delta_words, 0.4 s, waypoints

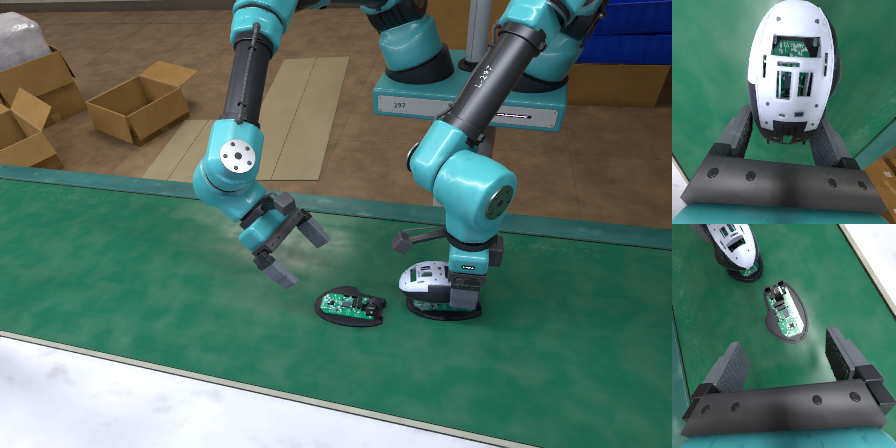R -110 560 535, 62 70 -35, -48 -1 -88, 94. L 149 586 486, 0 100 0, 23 0 97, 71. Camera 648, -7 67 74, 100 10 0

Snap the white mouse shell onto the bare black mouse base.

R left 92 up 32 away 58 tipaway 0 L left 83 near 1 cw 4 close 6
